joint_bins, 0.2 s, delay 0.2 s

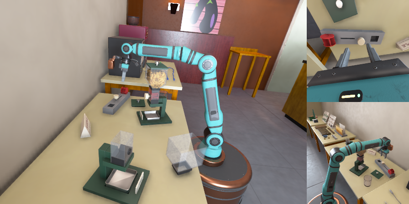R joints 15 13 78 5 82 -14, 795 -171 218, 13 6 -99, 2 100 6, 51. Camera 706 1036 600, -11 -90 -42, -99 8 9

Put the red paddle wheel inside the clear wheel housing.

137 131 128 124 120 135 118
